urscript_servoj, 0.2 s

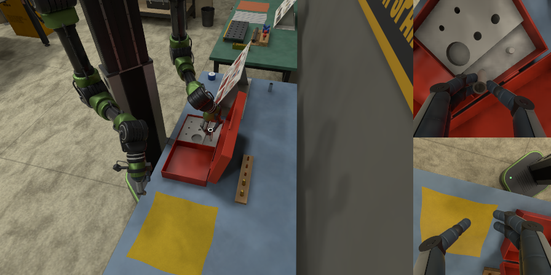R joints -6 -3 106 -24 -70 -141, 498 -221 152, 0 0 -100, -86 52 0, 39, tips 0 -29 145, 12 27 146, -12 27 146. L joints -19 -13 106 -38 -100 -81, 366 190 95, -1 -3 -100, 9 100 -3, 13, tips 0 14 145, 12 -16 146, -12 -16 146. Torso joints 835. Base. Camera 1029 -306 947, -55 39 -74, 58 82 0
servoj([-0.1022, -0.0596, 1.8423, -0.4227, -1.2229, -2.4669]) # right
rq_move(176) # right
set_thumb([0.000, -0.029, 0.145]) # right
set_index([0.012, 0.027, 0.146]) # right
set_middle([-0.012, 0.027, 0.146]) # right
servoj([-0.3258, -0.2304, 1.8458, -0.6584, -1.7494, -1.4164]) # left
rq_move(229) # left
set_thumb([0.000, 0.014, 0.145]) # left
set_index([0.012, -0.016, 0.146]) # left
set_middle([-0.012, -0.016, 0.146]) # left
set_torso([0.835])
set_base([0.000, 0.000, 0.0000])

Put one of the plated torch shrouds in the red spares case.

rq_move(175) # right
set_thumb([0.000, -0.029, 0.146]) # right
set_index([0.012, 0.028, 0.147]) # right
set_middle([-0.012, 0.028, 0.147]) # right
servoj([-0.3252, -0.2306, 1.8237, -0.6561, -1.7313, -1.4020]) # left
rq_move(255) # left
set_thumb([0.000, 0.002, 0.140]) # left
set_index([0.012, -0.006, 0.143]) # left
set_middle([-0.012, -0.006, 0.143]) # left
set_base([0.000, 0.000, 0.0001])
